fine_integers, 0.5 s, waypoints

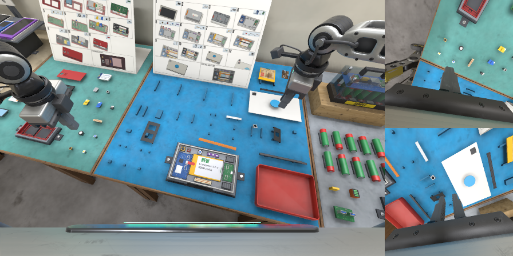R 463 -288 111, 0 0 -100, 89 -46 0, 18. L 373 342 113, 0 0 -100, 100 0 0, 0. Base. Head 0 58. Camera 109 0 519, 53 0 -85, 0 -100 0
46271,-28843,11130,-26777,-16332,0,1800,37255,34183,11261,22246,22166,50,0,0,0,0,0,10132

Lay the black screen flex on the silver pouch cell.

46217,-28794,11124,-26781,-16338,-7,1800,37264,34163,11280,22246,22161,51,11,-1,3,1983,-2,10112
